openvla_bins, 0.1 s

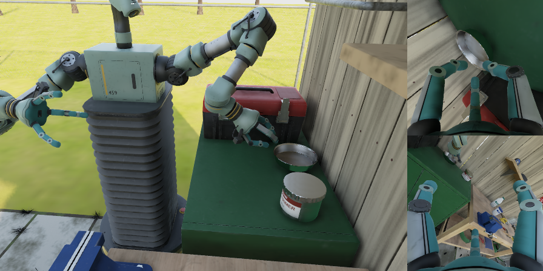R -404 -52 774, 97 18 -15, -18 18 -97, 142, tips 0 -82 147, 71 41 147, -71 41 147. L 230 12 906, 79 56 25, -61 67 42, 33, tips 0 25 147, 21 -12 147, -21 -12 147. Camera 543, 1 -88 -48

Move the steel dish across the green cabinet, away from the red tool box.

128 128 128 128 128 128 255 128 128 128 128 128 128 128 128 128 132 137 132 128 128 128 60 128 128 128 128 128 128 128 128 128
